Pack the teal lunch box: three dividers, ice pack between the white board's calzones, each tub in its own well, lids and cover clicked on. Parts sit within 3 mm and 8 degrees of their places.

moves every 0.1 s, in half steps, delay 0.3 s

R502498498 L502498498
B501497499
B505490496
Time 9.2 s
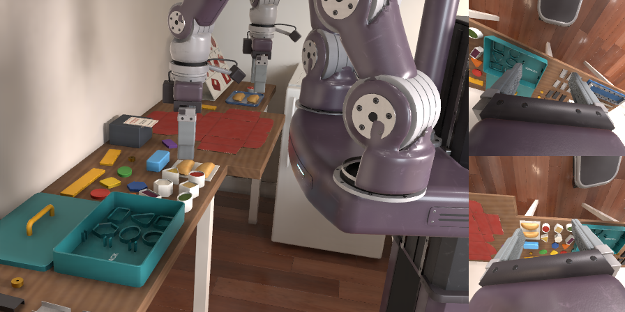C522 R520590606500600499505499400094e537482560 L483592490500600500504500400094e520485458

L500500500 B509481491
B514471487
B518461483
B522453480
B524447476
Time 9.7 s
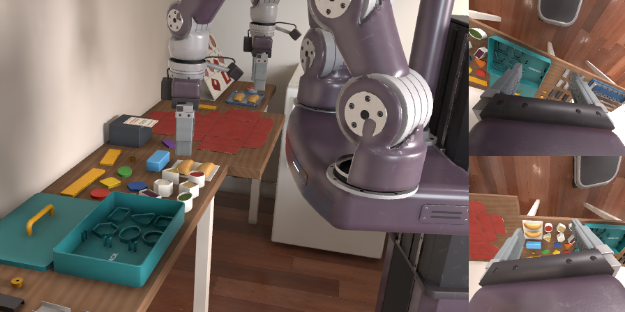C522 R520589611500600500503500400094e536482565 L481592496500600500502500400094e518485463

B526442474
B528438473
B529436472
B529436472
B528438473
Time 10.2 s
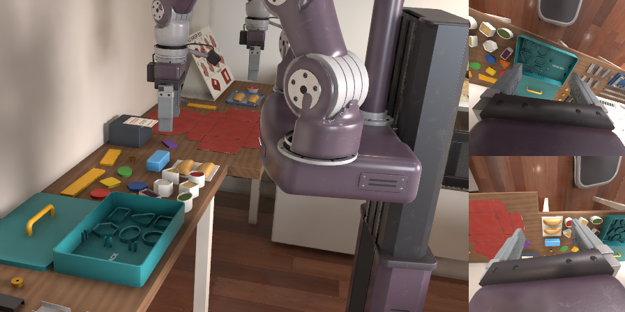C522 R518590642500600499495499400094e531482591 L470592530500600500494500400094e505485491

B526442475
B524447477
B522453479
B518461482
B514470487
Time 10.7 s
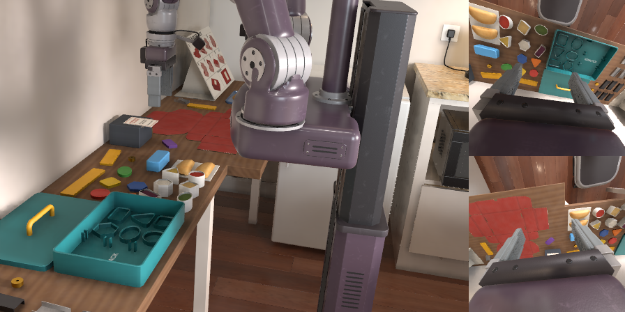C522 R519590678500600499485499401094e527482627 L460592572500600499484499401094e491485529

B509480491
B505490496
hold
hold
hold
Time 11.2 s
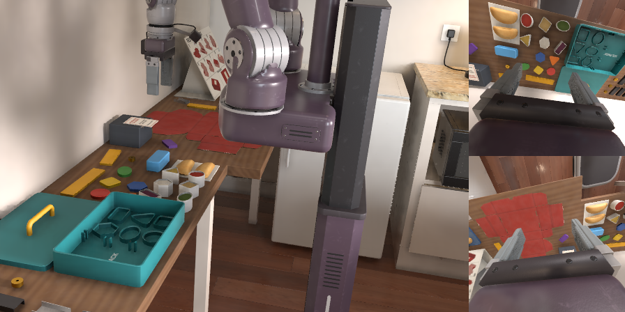C522 R521590697500600499480499402094e527482647 L457592594500600499479499402094e485485552

hold
hold
hold
hold
hold
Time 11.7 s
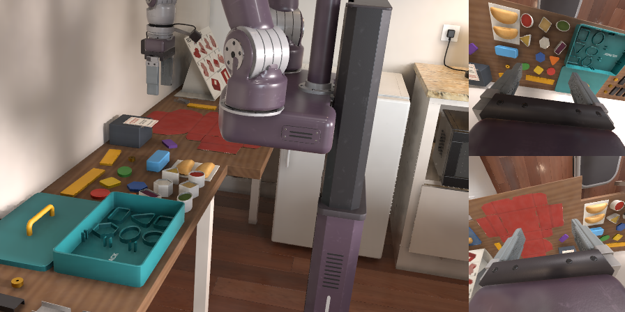C522 R521590696500600499480499402094e527482648 L457592593500600499479499402094e485485553

R486506484500496500460 L492508483
R467516474500492500460 L481518468
R439530455500484500469 L464536440
R414542438500478500500 L449548418
R398548424500470502500 L438558403
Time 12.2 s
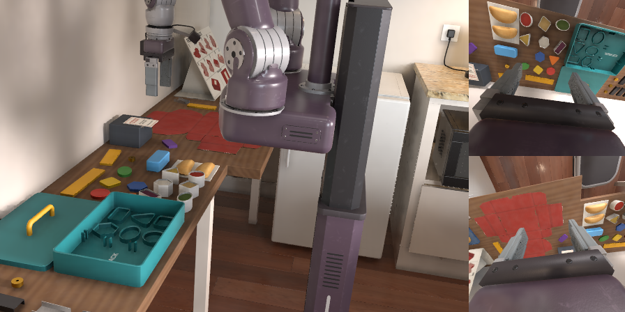C522 R519591695500600499482499402067e526482648 L456593591500600500479500402094e484485553

R392552420500466502500 L435562394
R390554419500462502500 L435564392
R390554419500458502500 L437564392
R390552419500456504500 L437564392
R392552420498456504500 L437564392
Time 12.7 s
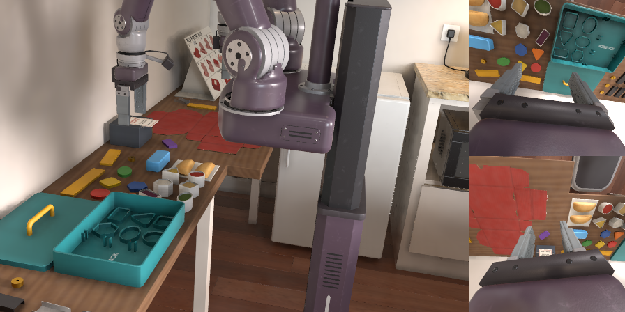C522 R495603678501600499506499400052e513485646 L441607569501600500479500402094e472490547

R392552420498454504500 L441562399
R390554419500454502500 L446560408
R390552419500454502500 L459552431
R390552418498454504500 L475542455
R392552420498454504500 L488528477
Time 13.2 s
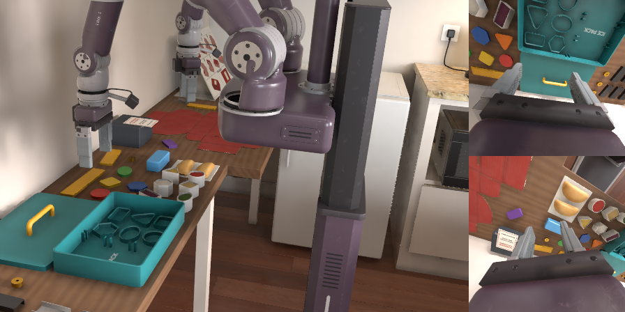C522 R467618658501600499544499410052e491495642 L425624543502600500479501402094e453502535

R392554420498454504500 L497518492
R390554419500456504500
R390552421500458504500 L502504500
R392552422498460504500
R392556422498462504500
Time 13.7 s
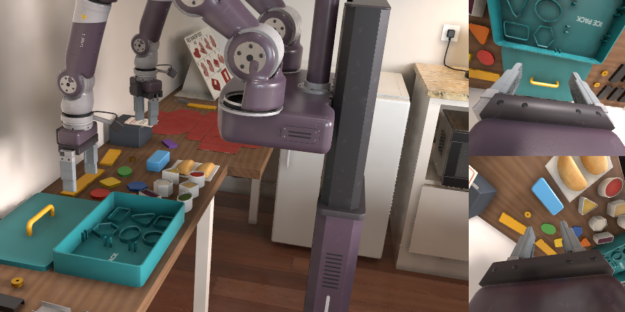C522 R438632637502600500577498436052e469510630 L420633535501600500479500402094e446511529

R399560427500466502500
R410562436500472502500
R439560455498480504500
R467552474498486504500
R487536491500492504500
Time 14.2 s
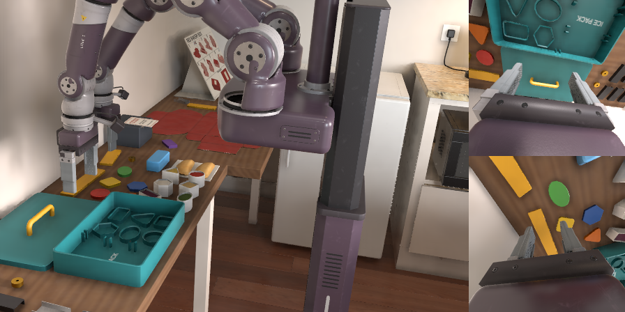C522 R411647618502600500593498464052e455533616 L420634535500600500479500402094e446511529

R496520498
R500508500
hold
R502500500
hold
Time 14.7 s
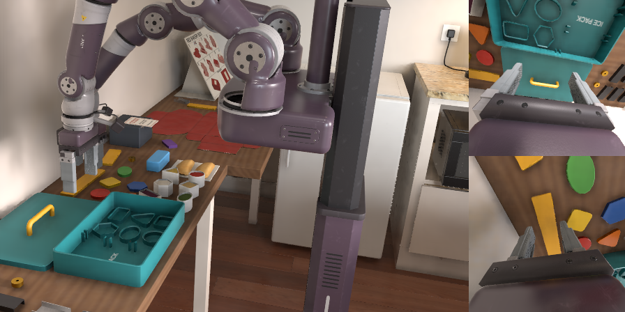C522 R404658613501600500596499473052e453550611 L420634535500600500479500402094e446511529

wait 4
R504496500 L504496500
hold
hold
hold
R502506500500498500500
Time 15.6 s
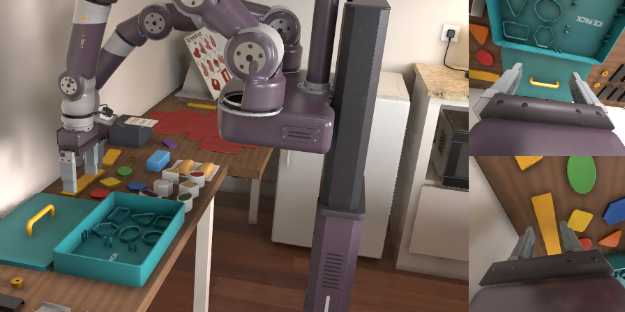C522 R404658613501600500596499473052e453550611 L420633535501600500479500402094e446511529

R504516502500496502500
R506526503
R504530500500498502500
R502528500
R502520500
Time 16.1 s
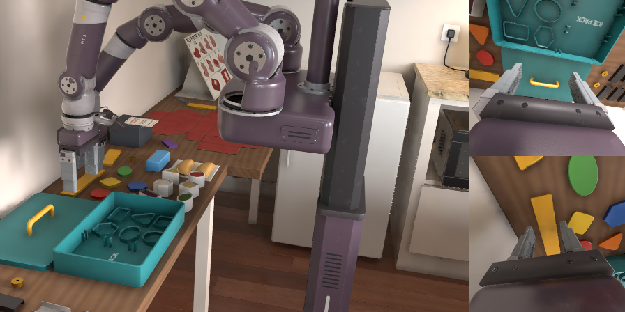C522 R405661613500600499597500474052e453552612 L420634535501600500479500402094e446511529

R502510500
R502504500
hold
hold
hold
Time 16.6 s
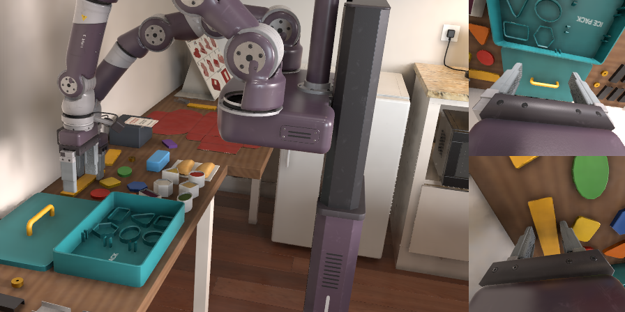C522 R405666613500600499597500475052e453558612 L420633535501600500479500402094e446511529

R502498500500500500460 L502498500500500500460
R502498500500500500460 L502498500500500500460
R502498500500500500460 L502498500500500500460
R502498498500500500490 L502498500500500500460
R502498498500500500490
R502498500500500500490
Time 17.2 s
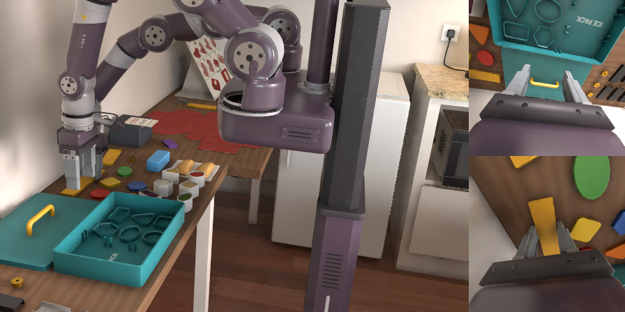C522 R405667614500600499597500475039e453558612 L420633535501600500479500402054e446511529

R504488500 L504496504500504500500
R504472500 L508490515500510500500
R500446500499500506500 L513482528502520498500
R500416500500500516500 L518474538504534496500
R506400501502500536500 L519470546505546494500
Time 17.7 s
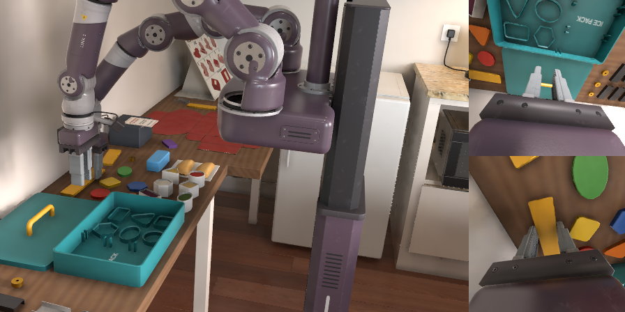C522 R405665613500600499597500475039e453558612 L421633536501600500477500403024e446511529

R522398500505500561500 L521468551505556492500
R541406492505498579500 L520466553507560493500
R555418478505492587500 L520466553509562493500
R561434456507484585500 L521468551509564493500
R561452424509472581500 L521468551509564493500
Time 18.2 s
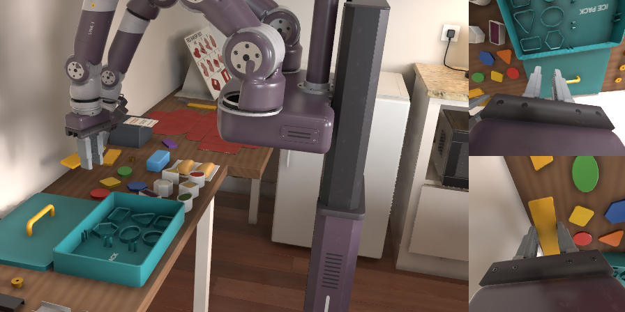C522 R407643613466594502591533475039e457530611 L425626547506600502443505418024e450506535

R560466408512466576500 L518470552509560493500
R560476410510466572500 L519472550509552493500
R554484426507470561500 L519478546507542493500
R542490446505478547500 L518484540505532494500
R528494467502486532500 L513492532502520496500
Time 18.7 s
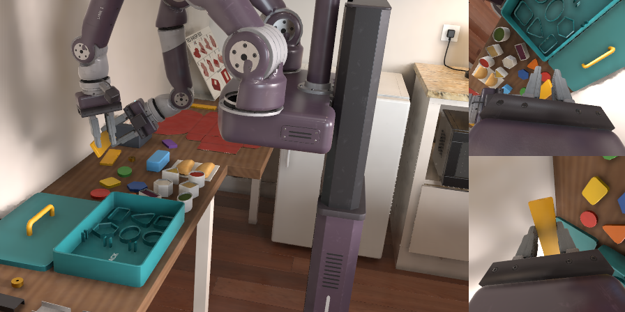C522 R423629598413549493549587495039e466529602 L430618560514599504409514462024e455502541

R516498482502492520500 L510500519
R509500489501496512500 L505504511500502500500
L504504504
R500498496500500504500 L502502500
R500498498
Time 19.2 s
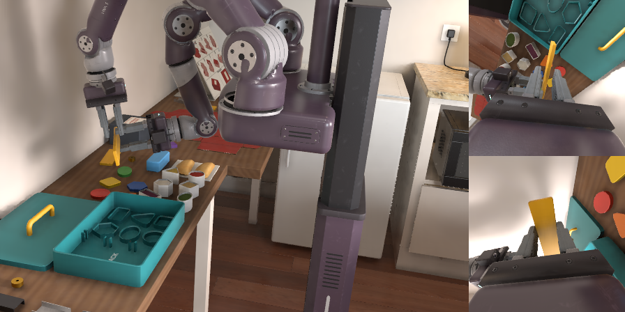C522 R430627587404520481519598503039e469548595 L433616568518598503403518482024e457502546

hold
hold
L504510498
L504520498
L506528501
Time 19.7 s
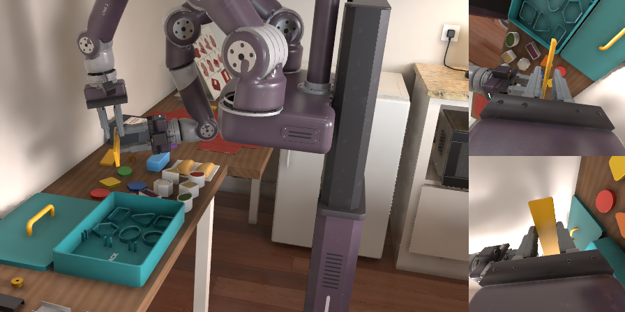C522 R431627587403517481517599503039e469550594 L433617569518598503403518482024e457503547

L506530501
L504526500
L504516500
L504508500
hold
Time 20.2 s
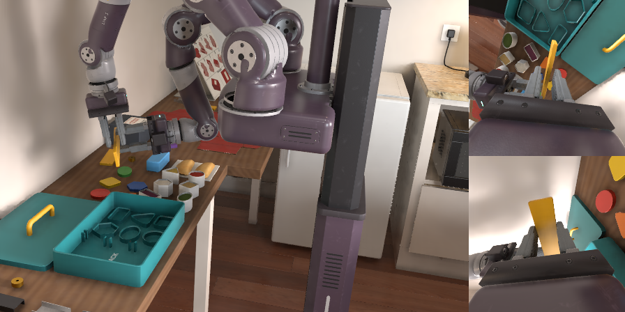C522 R430627587403517481517598503039e469550594 L434623569518598503403518482024e455507548

L502500498
hold
hold
hold
L502498500500500502476
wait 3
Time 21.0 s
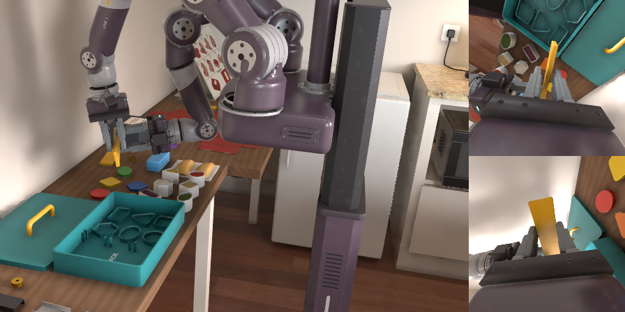C522 R430627587403517481517598503039e469550594 L434625569518598503403518482024e454508549

hold
hold
R502500500500498500515
hold
hold
R502498498
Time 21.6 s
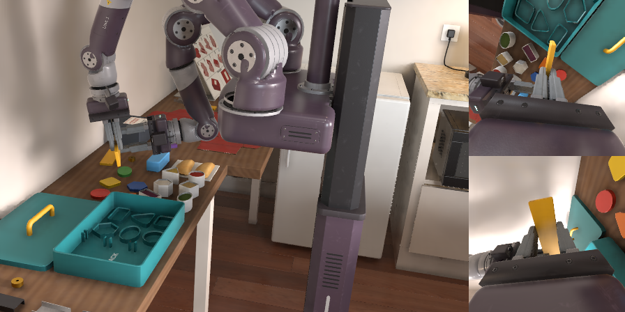C522 R431627587403517481517599503044e469550594 L434625569517599503403517481007e455508549

R508498503500502498500
R521500512502504496500
R519502542509510487500
R501506583517520474500
R483508615520526464500 L505500492500496500500
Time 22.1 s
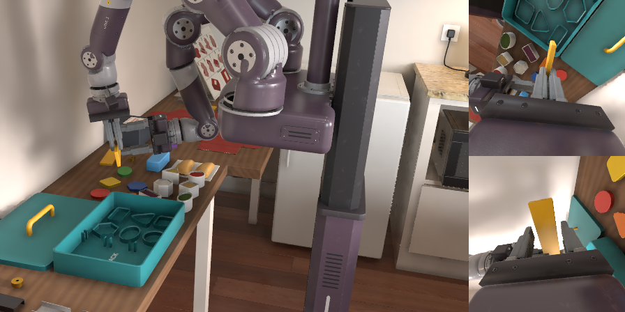C522 R432627588404518481518598503054e469550594 L434625569517598503403517482007e455508549

R475508632521528458500 L511506477498490500500
R475508640519528456500 L521512452496476504500
R478510640515528455500 L534520425493456505500
R485510637511526457500 L545526406493438507500
R491512638509524457500 L548528397491428509500
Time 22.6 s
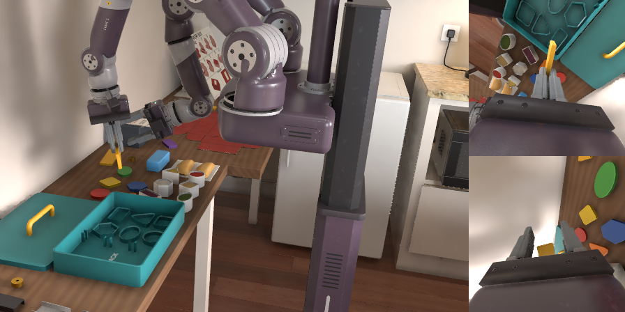C522 R429629613411545503545588511054e467537609 L435626565517599503404517476007e454508548

R489516636503520452500 L546528396491424509500
R484524629496518447500 L546530396491422509500
R471530603488514444500 L543530404491428507500
R455532563480506445500 L537528420493442507500
R443534538478502445500 L532526431493454505500
